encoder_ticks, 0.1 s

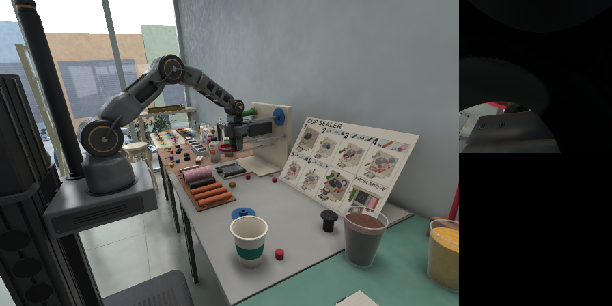R joints -14 47 78 -1 55 -14, 594 131 146, 0 -1 -100, 48 -88 1, 26. Torso joints 510. Base. Camera 151 -766 452, 39 87 -32, 90 -43 -7
1888,2587,2936,2036,2669,1888,26,510,0,0,2048

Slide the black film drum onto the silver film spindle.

1887,2572,2936,2036,2683,1888,26,510,0,0,2048
